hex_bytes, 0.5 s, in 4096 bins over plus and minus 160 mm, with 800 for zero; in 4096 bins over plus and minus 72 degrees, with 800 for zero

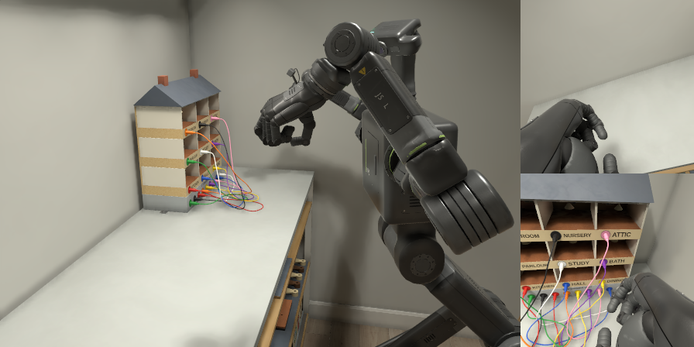R 36 313 1671, -33 86 -40, -77 0 64, 11, tips 17 29 106, 18 66 108, 6 44 74, -10 40 66, -21 39 59. L 44 201 806, 0 96 29, 100 0 -2, 10, tips 17 -29 106, 18 -65 108, 6 -43 74, -10 -40 66, -21 -39 59. Base. Camera 602, 0 30 95, 100 1 0

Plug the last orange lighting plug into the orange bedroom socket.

done
